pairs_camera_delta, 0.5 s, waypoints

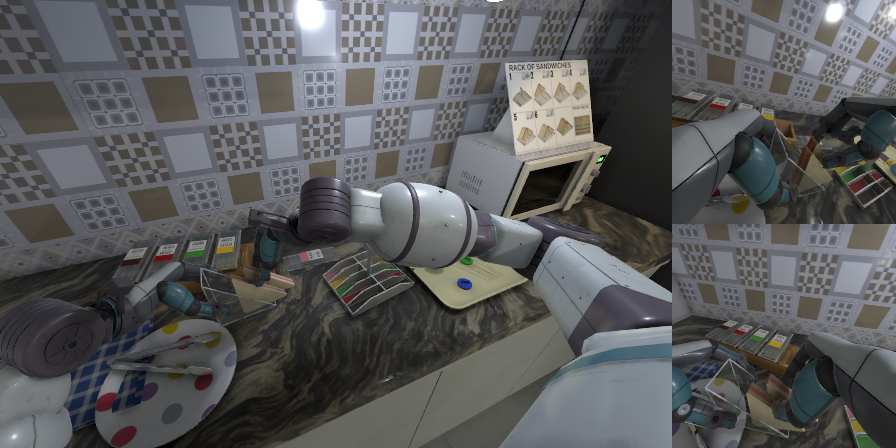R -166 99 585, -42 83 37, -34 -52 78, 15, tips 22 32 153, 23 80 154, 9 56 79. L -238 148 562, 70 38 61, 38 52 -76, 51, tips 22 -21 153, 30 -93 155, 6 -93 155. Base. Head -34 35. Camera 595, 0 -82 -57

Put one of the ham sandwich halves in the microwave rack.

R: position x=+7 y=-17 z=-7 rotation rx=+0.2 ry=+0.0 rz=+0.1 grip=-15 thumb thumb_x=+0 thumb_y=+5 thumb_z=-1 index index_x=+0 index_y=-3 index_z=-1 middle middle_x=+0 middle_y=+0 middle_z=+0 | L: position x=+0 y=+0 z=+0 rotation rx=+0.0 ry=+0.1 rz=-0.1 grip=-15 thumb thumb_x=+4 thumb_y=-39 thumb_z=-10 index index_x=+0 index_y=+26 index_z=-6 middle middle_x=+0 middle_y=+14 middle_z=-3 | base forward=+0 left=+0 turn_left=+0.0
